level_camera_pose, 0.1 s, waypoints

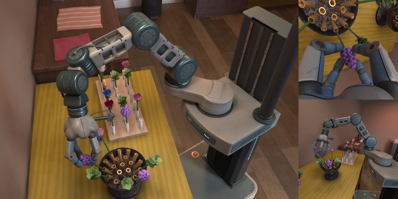R -202 837 554, 9 91 -41, -59 -28 -76, 41, tips 0 -30 157, 25 0 159, 0 30 157, -25 0 160. Base. Camera 1847, 0 71 70, 100 0 0
R450709388509591459441472424041t500500500i500500500m500500500r500500500 B500500500

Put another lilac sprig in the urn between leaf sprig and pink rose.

R451712389510591460440473425041i496500499r503500499
